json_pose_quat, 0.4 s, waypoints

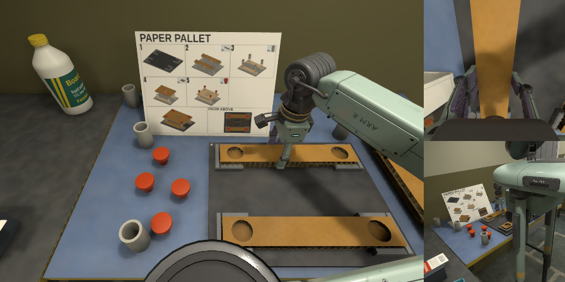R 591 -185 36, 1 0 -100, -100 -1 -1, 59. Base. Head 0 49. Camera 234 0 495, 66 0 -75, 0 -100 0
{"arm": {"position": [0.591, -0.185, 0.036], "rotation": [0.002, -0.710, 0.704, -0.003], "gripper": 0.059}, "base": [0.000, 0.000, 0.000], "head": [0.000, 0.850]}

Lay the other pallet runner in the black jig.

{"arm": {"position": [0.591, -0.185, 0.033], "rotation": [0.004, -0.710, 0.704, 0.000], "gripper": 0.075}, "head": [0.002, 0.849]}
